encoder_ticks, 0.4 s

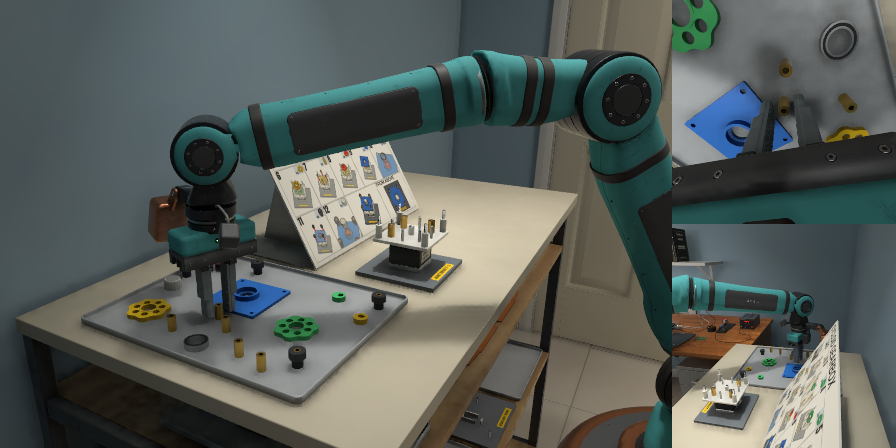R joints -49 25 76 0 79 59, 609 634 25, 0 0 -100, 17 99 0, 22. Base. Camera -6 1088 399, 62 -72 -32, -76 -65 0
1488,2327,2916,2047,2947,2717,22,0,0,2048

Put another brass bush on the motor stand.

1488,2327,2916,2048,2948,2717,0,0,0,2048
